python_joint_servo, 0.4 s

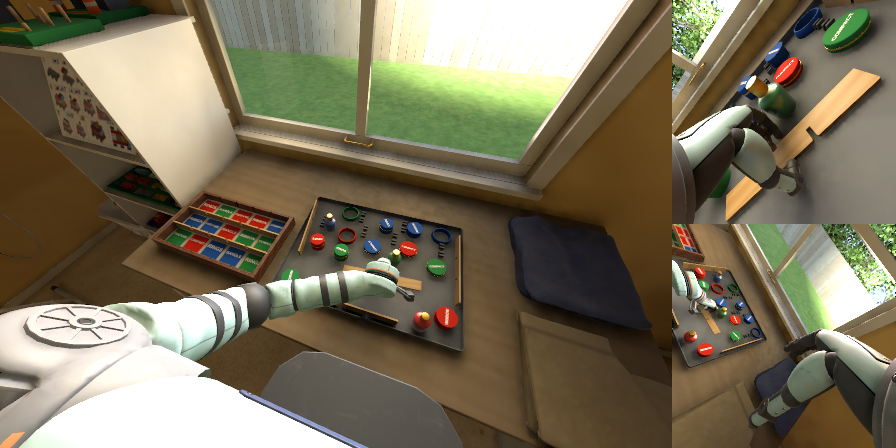R joints 116 133 -87 135 136 -81 29, 298 -365 442, -1 0 -100, 92 39 -1, 81, tips 13 -10 103, 18 89 104, 3 90 105. L joints 33 11 -55 84 22 -90 96, 449 8 3, 0 0 -100, -100 -8 0, 21, tips 14 -16 91, 13 -63 92, 5 -36 62. Torso joints 300. Camera 102 24 664, 60 22 -77, 32 -95 -2
right.servo_j([2.025, 2.313, -1.527, 2.358, 2.374, -1.421, 0.503])
right.gripper.move(0.081)
right.move_thumb(0.013, -0.010, 0.103)
right.move_index(0.018, 0.089, 0.104)
right.move_middle(0.003, 0.090, 0.105)
left.servo_j([0.570, 0.197, -0.962, 1.475, 0.379, -1.571, 1.682])
left.gripper.move(0.021)
left.move_thumb(0.014, -0.016, 0.091)
left.move_index(0.013, -0.063, 0.092)
left.move_middle(0.005, -0.036, 0.062)
torso.move(0.300)

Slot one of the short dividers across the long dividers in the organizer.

left.gripper.move(0.017)
left.move_thumb(0.014, -0.016, 0.090)
left.move_index(0.014, -0.057, 0.092)
